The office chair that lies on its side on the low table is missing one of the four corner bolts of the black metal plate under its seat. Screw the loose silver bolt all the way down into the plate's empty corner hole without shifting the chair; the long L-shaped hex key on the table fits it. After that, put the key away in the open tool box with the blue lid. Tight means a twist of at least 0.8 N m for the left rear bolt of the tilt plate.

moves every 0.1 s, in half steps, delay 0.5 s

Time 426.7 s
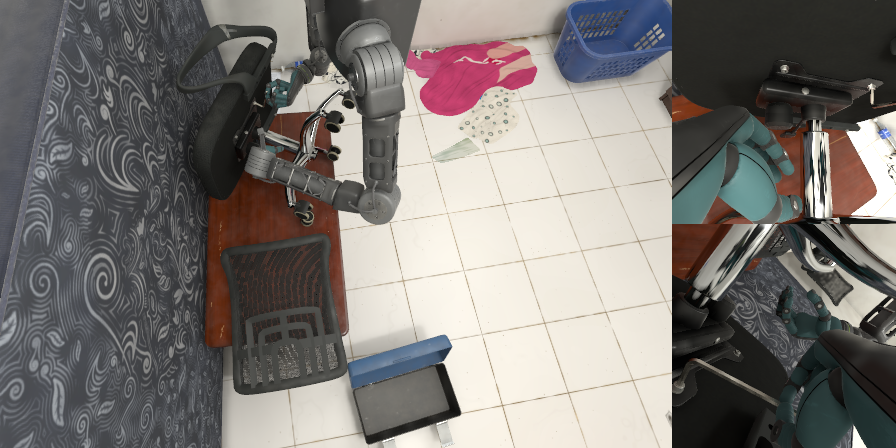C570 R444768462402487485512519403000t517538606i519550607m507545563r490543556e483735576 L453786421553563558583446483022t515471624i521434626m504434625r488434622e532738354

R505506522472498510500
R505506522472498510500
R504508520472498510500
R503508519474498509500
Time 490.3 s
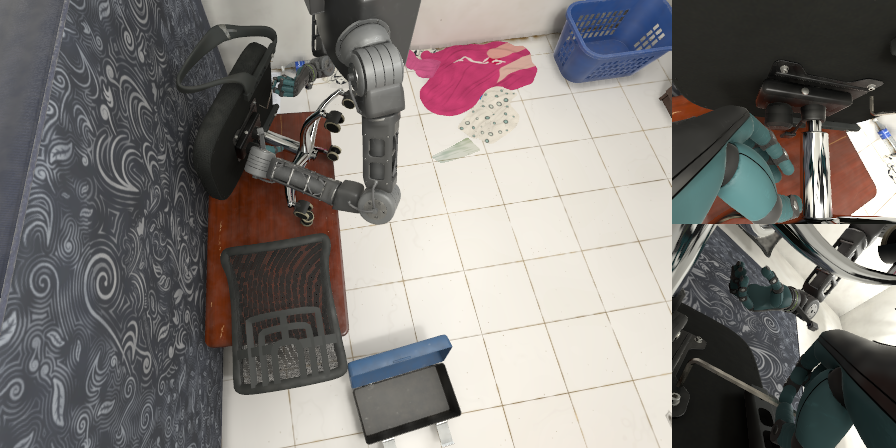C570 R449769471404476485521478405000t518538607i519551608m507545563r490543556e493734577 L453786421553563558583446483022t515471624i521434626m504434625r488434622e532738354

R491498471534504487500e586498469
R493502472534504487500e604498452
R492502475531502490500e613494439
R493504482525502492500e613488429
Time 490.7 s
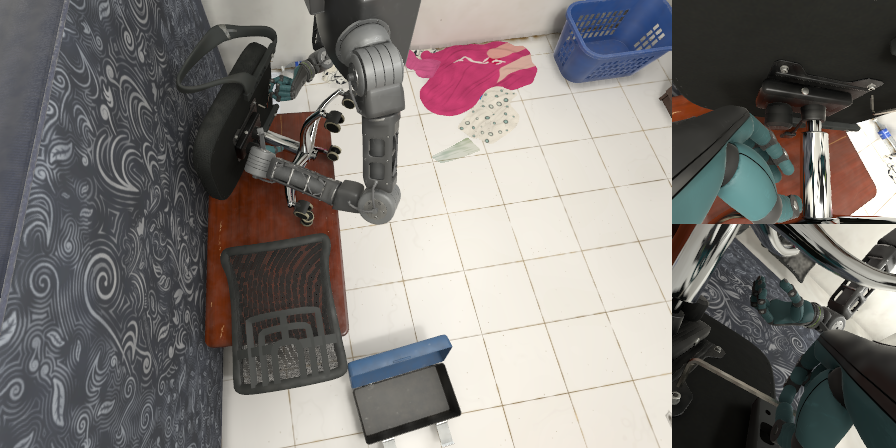C570 R447768466402488483517499401000t518538607i519551608m507545563r490543556e498731579 L453786421553563558583446483022t515471624i521434626m504434625r488434622e532738354

R496506485523502494500e620480410
R494502487519502495500e611474402
R490496482517502496500e519508466
R493502482522502495500e432540525
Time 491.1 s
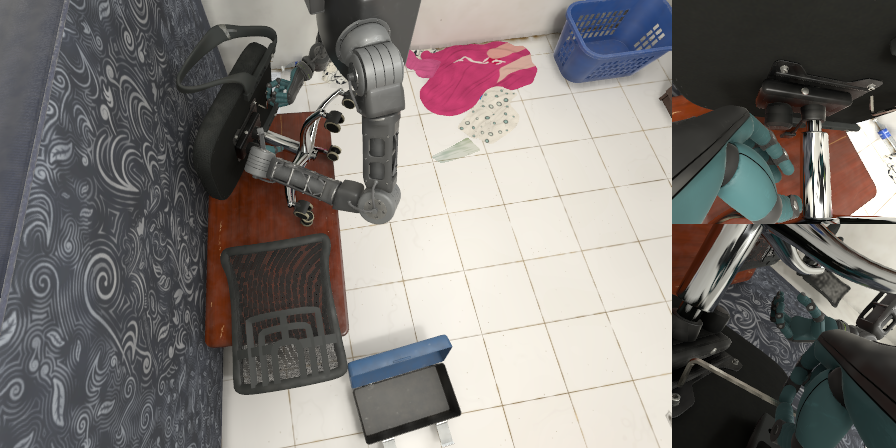C570 R445768460401501484516521403000t518538607i519551608m507545563r490543556e514731573 L453786421553563558583446483022t515471624i521434626m504434625r488434622e532738354

R493514485528500493500
R496516485530500493500
R501516476533498493500
R501518473536498493500
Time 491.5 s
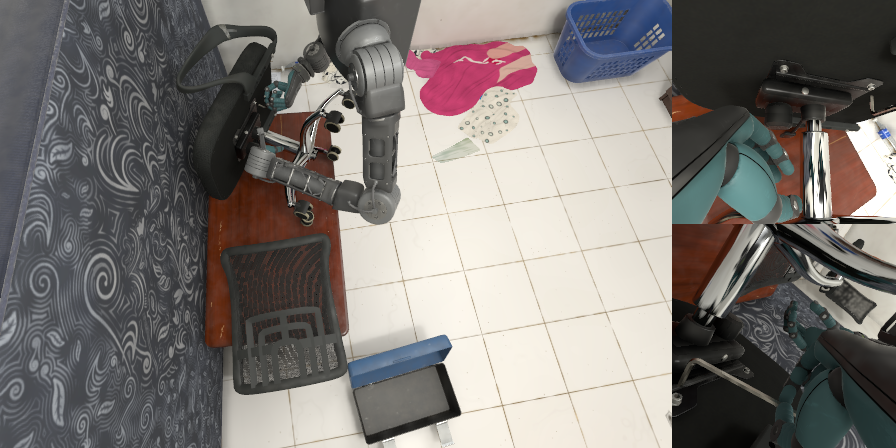C570 R444769457401507486515533407000t518538607i519551608m507545563r490543556e537727556 L453786421553563558582446483022t515471624i521434626m504434625r488434622e532738354

R495518478536498493500
R495520481536498493500
R495522481535498492500
R497522481533498493500e473530452
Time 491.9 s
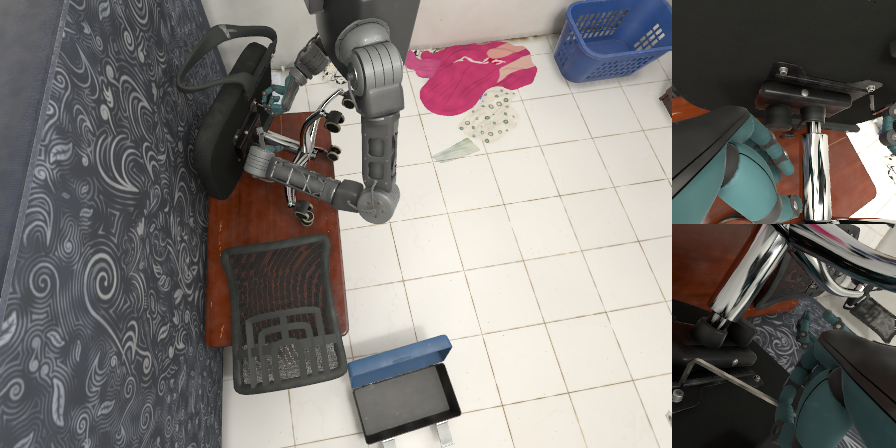C570 R443771454402513489516550415000t518538607i519551608m507545563r490543556e525735559 L453786422553563558583446483022t515472624i521434626m504434625r488434622e532738354

R494522484533498493500e457532458
R494522487535498492500e448530460
R495520488532498491500e452526462
R498512491519498495500e469516476
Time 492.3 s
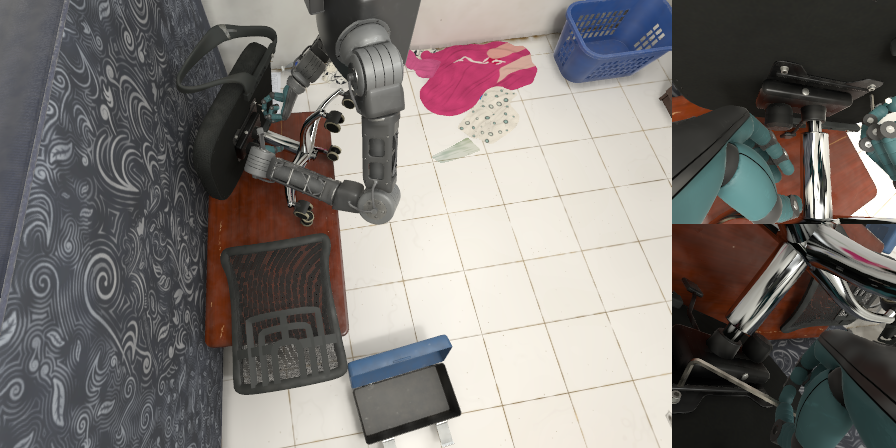C570 R442775449402520492520569430000t518538607i519551608m507545563r490543556e519742551 L453786421553563558583446483022t515472624i521434626m504434625r488434622e532738354

hold
R501500502502500499500
hold
hold
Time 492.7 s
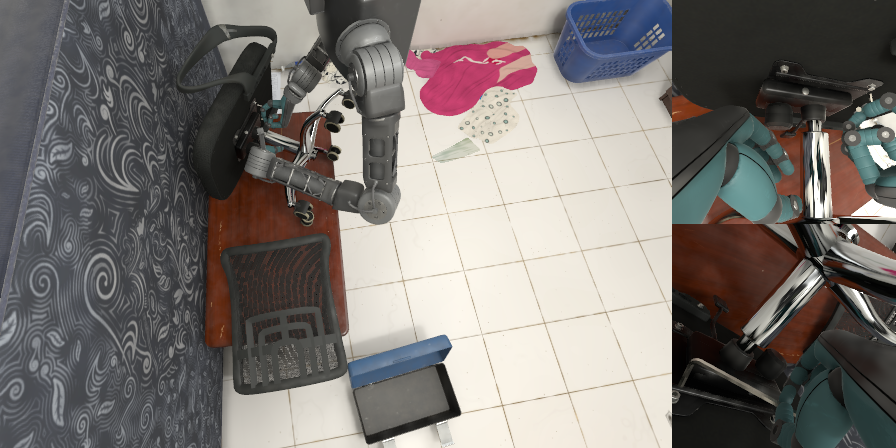C570 R441780447404527496525582449000t518538607i519551608m507545563r490543556e511749543 L453786421553563558583446483022t515472624i521434626m504434625r488434622e532738354

R496498498505498496500e488504495
R494496500509496492500e478508490
R493494498508498494500
hold
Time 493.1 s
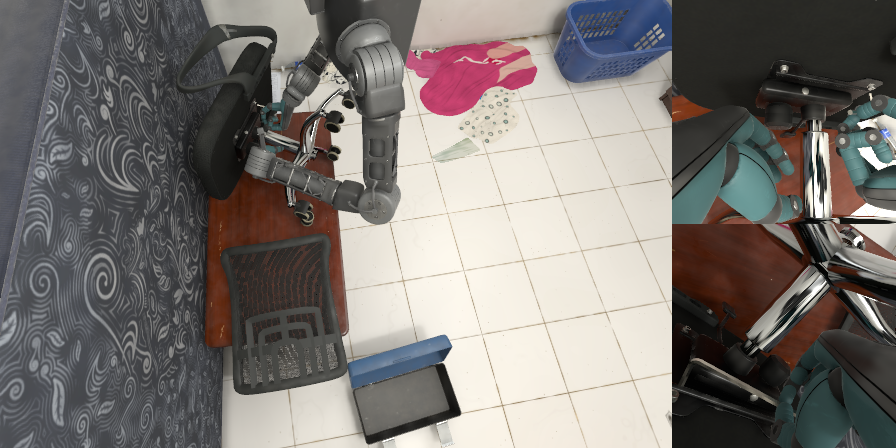C570 R441781446404529497526585454000t518538607i519551608m507545563r490543556e507751539 L453786421553563558583446483022t515472624i521434626m504434625r488434622e532738354

R500500500502500499500
hold
hold
R496500501e487500506
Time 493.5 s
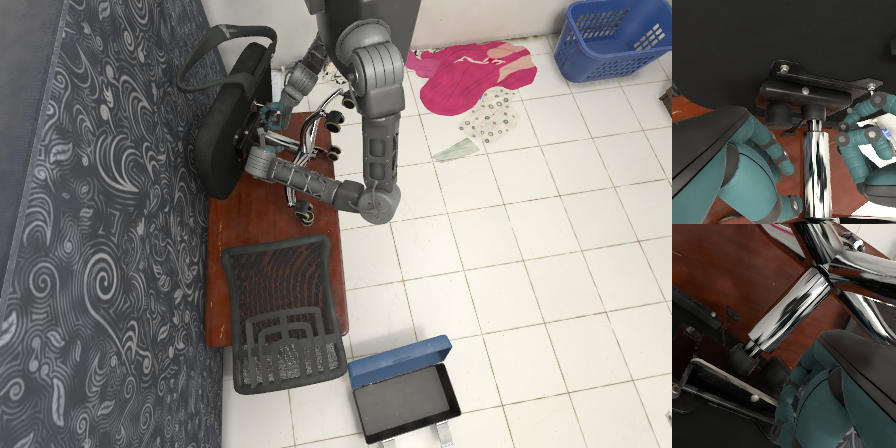C570 R440781446405532497530586458000t518538607i519551608m507545563r490543556e505751539 L453786421553563558583446483022t515472624i521434626m504434625r488434622e532738354

R494502502e478502508
R493502504e480502507
R493500504
R497500503
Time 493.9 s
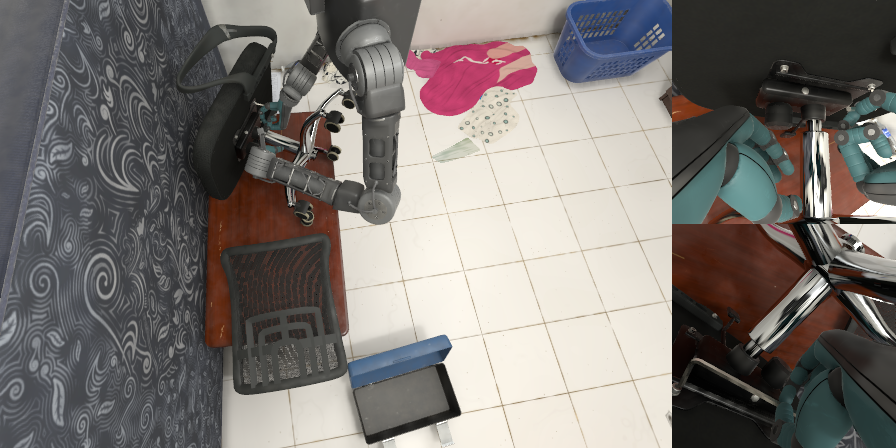C570 R440781446405533498531586459000t518538607i519551608m507545563r490543556e504752538 L453786421553563558583446483022t515472624i521434626m504434625r488434622e532738354

Rt503518488i503484488
R498500504497502500500
R495498507
R494496508493504498500
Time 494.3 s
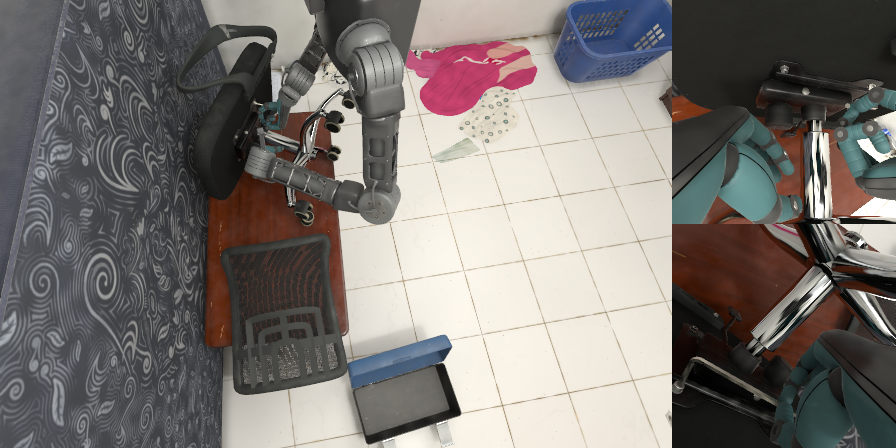C570 R439781446405532498531586459000t518538607i519551608m507545563r490543556e501752539 L453786421553563558583446483022t515472624i521434626m504434625r488434622e532738354

R494492508489506499500
R492488509484508500500
R493486511480508501500
R494482515474508501500
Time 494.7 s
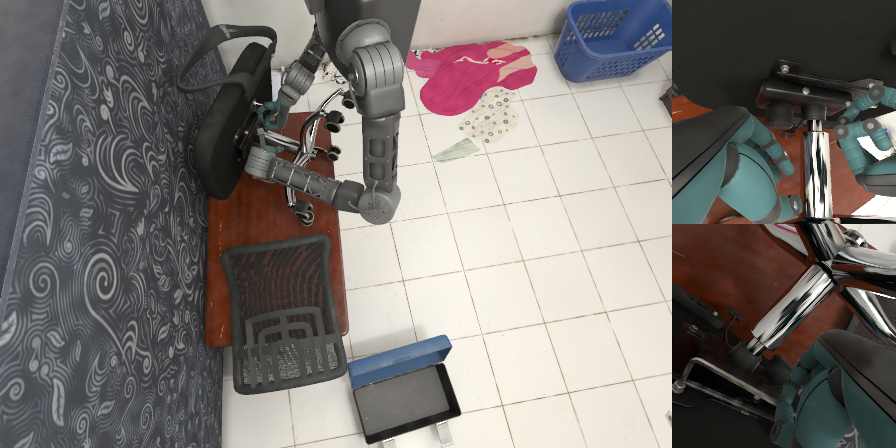C570 R438781446405533498530585457000t518538607i519551608m507545563r490543556e501752539 L453786421553563558583446483022t515472624i521434626m504434625r488434622e532738354

R496480517470506502500
R498478520470504504500
R500480521471504506500
R500482521471502506500
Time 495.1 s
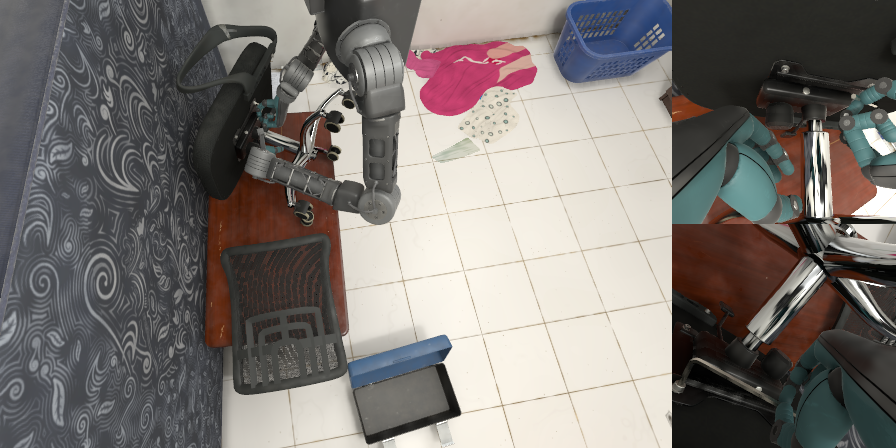C570 R437779447406533499529581449000t518538607i520551608m507545563r490543556e502752541 L453786421553563558583446483022t515472624i521434626m504434625r488434622e532738354

R501486520472500507500
R499490514481500505500
R498496507493500504500
hold
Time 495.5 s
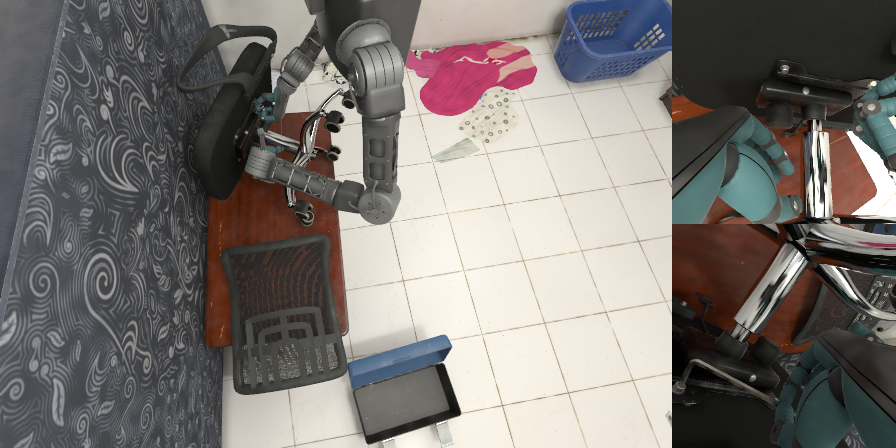C570 R437774450405530496525568431000t518538607i520551608m507545563r490543556e504748551 L453786421553563558583446483022t515472624i521434626m504434625r488434622e532738354

hold
R500494513485498507500
R505488525472496513500
R509486532463496515500
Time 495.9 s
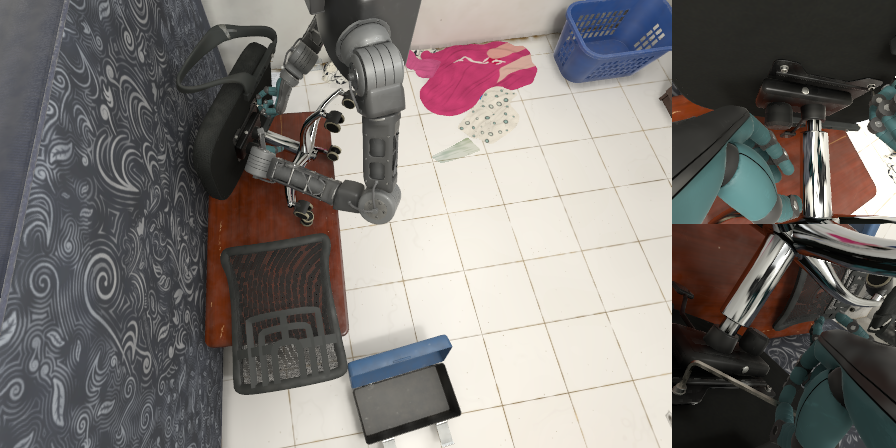C570 R438772452404527492523559423000t518538607i520551608m507545563r490543556e505744558 L453786421553563558582446483022t515472624i521434626m504434625r488434622e532738354

R507488530465496514500
R505494519478496508500
hold
hold
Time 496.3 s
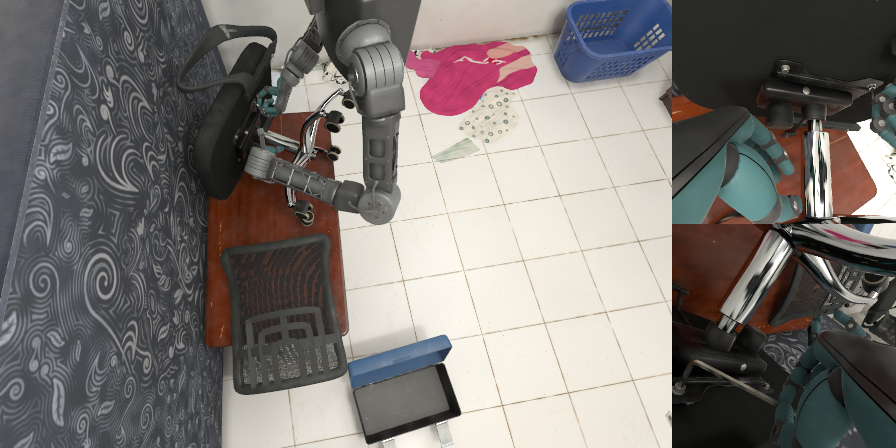C570 R439771453403523489522555419000t518538607i520551608m507545563r490543556e506743560 L453786421553563557583446483022t515472624i521434626m504434625r488434622e532738354

hold
R496498508491500505500
R499494517481500508500
R502494522476500509500e566468492
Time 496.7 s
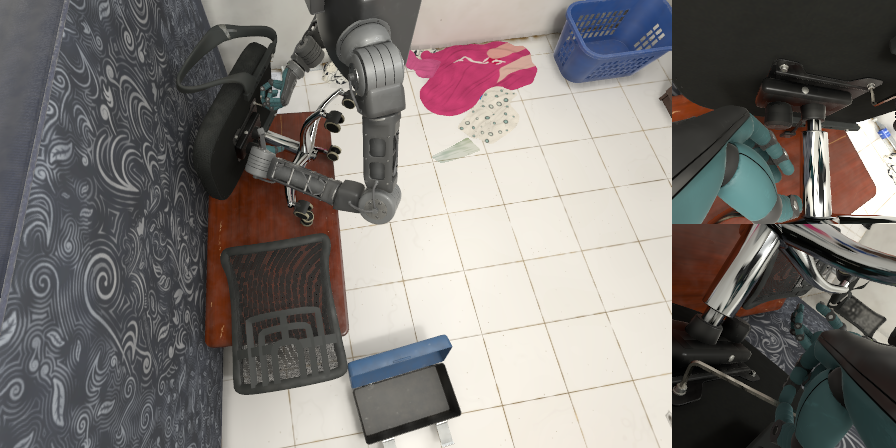C570 R441769458402514483521540411000t518538607i520551608m507545563r490543556e513735569 L453786421553563558582446483022t515472624i521434626m504434625r488434622e532738354

R505502522480498507500e526478509
R503502519481496508500e467490535
R503500519478496508500e420498554
R500498518480498507500e413500549
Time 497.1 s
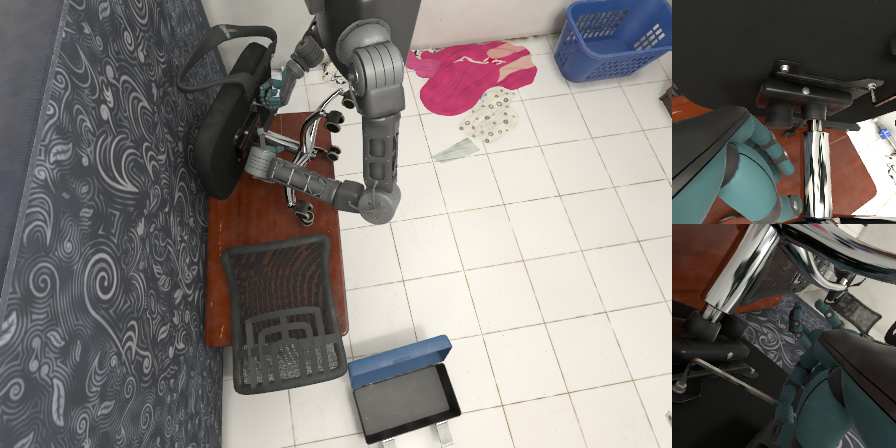C570 R441768458402511482520536409000t518538606i520551608m507545563r490543556e515734569 L453786421553563558583446483022t515472624i521434626m504434625r488434622e532738354

R499498511488498505500e447500527
hold
hold
hold
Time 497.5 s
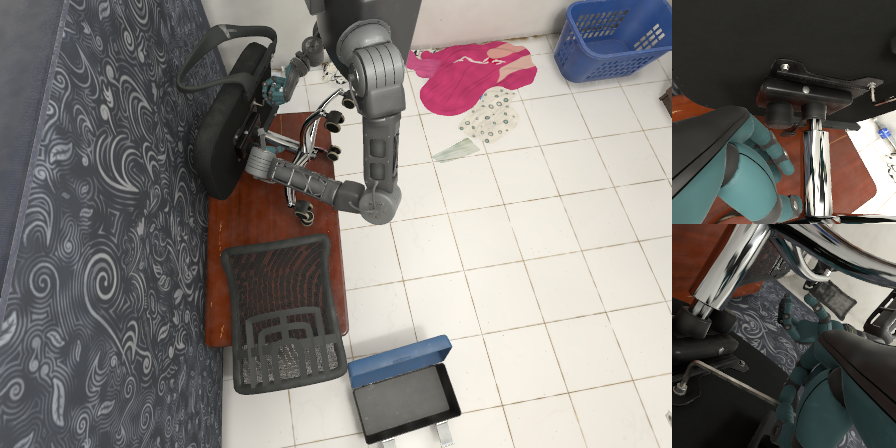C570 R443768462402503480520524405000t518538607i520551608m507545563r490543556e520729571 L453786421553563558582446483022t515472624i521434626m504434625r488434622e532738354

R500502513487500506500
R505502525471498512500
R504504533462496514500
R504506530463496512500
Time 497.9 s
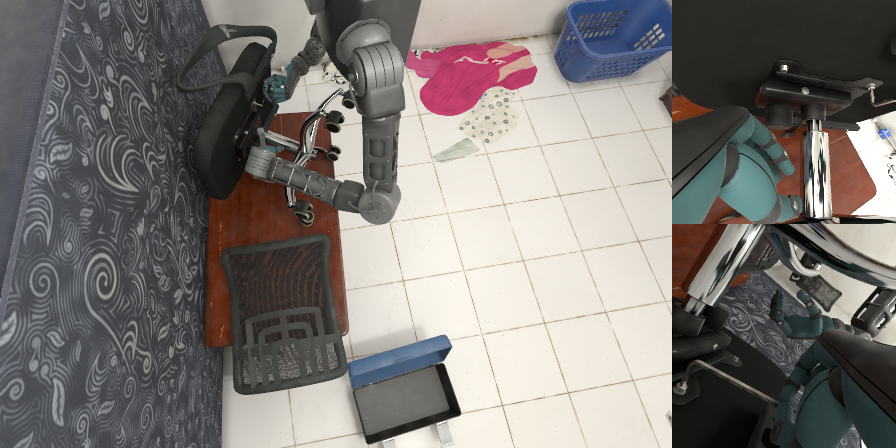C570 R443767464402499479521517404000t518538607i520551608m507545563r490543556e509729578 L453786421553563558582446483022t515472624i521434626m504434625r488434622e532738354

R503506519476498509500
hold
R496500501
R496500501500500500500
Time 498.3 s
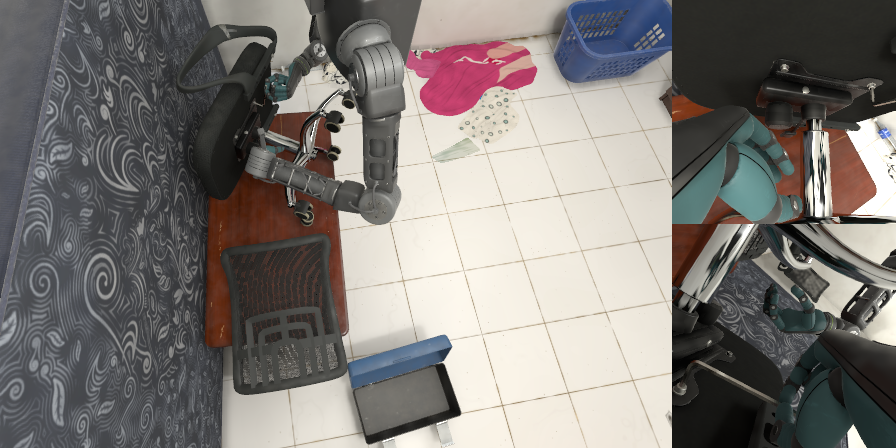C570 R444767467403492478521506402000t518538607i520551608m507545563r490543556e501729581 L453786421553563558583446483022t515472624i521434626m504434625r488434622e532738354

R497500503497500500500
R499504511485498504500
R502508522472498510500
R505512527465496514500
